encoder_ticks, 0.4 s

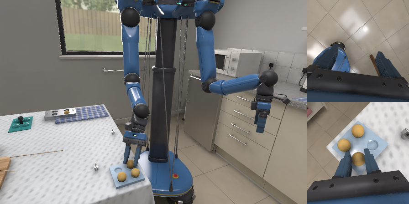R joints -19 9 75 -22 -50 -144, 607 -104 35, 64 -9 -77, -14 -99 0, 33. L joints 37 10 105 1 -111 -147, 420 468 156, 7 4 -100, 94 -35 6, 94. Torso joints 722. Base. Camera 1206 16 526, -94 -6 -34, -8 100 5
1834,2151,2905,1793,1481,411,33,2471,2167,3241,2060,789,376,94,722,0,0,2048

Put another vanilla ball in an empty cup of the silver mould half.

1834,2141,2988,1813,1414,377,31,2471,2167,3241,2060,789,376,94,723,0,0,2048
